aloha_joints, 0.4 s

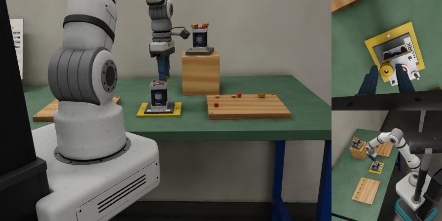R joints -21 28 107 -1 46 95, 534 184 124, 0 -1 -100, -96 -29 0, 32. Torso joints 522. Base. Camera -334 -542 383, 72 61 -33, 63 -78 -4
[-0.374, 0.481, 1.867, -0.011, 0.796, 1.653, 0.29, 0.522, 0.000, 0.000, 0.000]

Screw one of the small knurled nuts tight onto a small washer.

[-0.373, 0.478, 1.871, -0.011, 0.788, 0.694, 0.29, 0.522, 0.000, 0.000, 0.000]
